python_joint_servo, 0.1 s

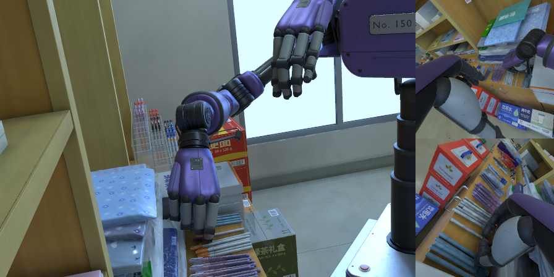R joints 67 25 -47 61 58 -63 -21, 1037 -309 807, 10 -9 -99, 77 64 1, 0, tips 29 63 195, 32 101 197, 9 75 129, -17 70 116, -37 68 104. L joints 110 1 -79 85 67 -98 80, 750 -145 1180, 0 0 -100, -100 0 0, 168, tips 26 19 216, 37 -182 218, 7 -183 219, -22 -184 213, -49 -181 180. Torso joints 400. Camera 1871 400 1451, -75 -59 -32, -58 80 -12
right.servo_j([1.167, 0.442, -0.825, 1.062, 1.020, -1.095, -0.368])
right.gripper.move(0.000)
right.move_thumb(0.029, 0.063, 0.195)
right.move_index(0.032, 0.101, 0.197)
right.move_middle(0.009, 0.075, 0.129)
right.move_ring(-0.017, 0.070, 0.116)
right.move_little(-0.037, 0.068, 0.104)
left.servo_j([1.918, 0.017, -1.379, 1.476, 1.166, -1.707, 1.395])
left.gripper.move(0.168)
left.move_thumb(0.026, 0.019, 0.216)
left.move_index(0.037, -0.182, 0.218)
left.move_middle(0.007, -0.183, 0.219)
left.move_ring(-0.022, -0.184, 0.213)
left.move_little(-0.049, -0.181, 0.180)
torso.move(0.400)

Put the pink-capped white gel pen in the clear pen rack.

right.servo_j([1.170, 0.437, -0.830, 1.051, 1.017, -1.100, -0.369])
right.move_thumb(0.029, 0.067, 0.196)
right.move_index(0.033, 0.097, 0.198)
right.move_middle(0.009, 0.076, 0.130)
right.move_ring(-0.018, 0.071, 0.116)
